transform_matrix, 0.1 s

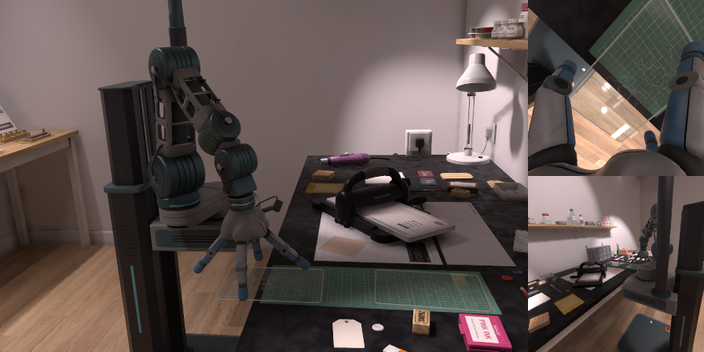R 219 -320 27, 7 0 -100, -2 -100 0, 160, tips 0 -94 157, 124 0 138, 0 93 157, -124 0 138. Base. Camera 418 -1303 534, -15 95 -27, 99 15 -5
matrix: 0.997 -0.016 0.071 0.219 -0.016 -1.000 0.002 -0.320 0.071 -0.003 -0.997 0.027; gripper: 0.160; thumb: 0.000 -0.094 0.157; index: 0.124 0.000 0.138; middle: 0.000 0.093 0.157; ring: -0.124 0.000 0.138
base: 0.000 0.000 0.000

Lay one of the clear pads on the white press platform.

matrix: 0.997 -0.016 0.074 0.219 -0.016 -1.000 0.000 -0.320 0.074 -0.002 -0.997 0.010; thumb: 0.000 -0.093 0.158; middle: 0.000 0.093 0.158
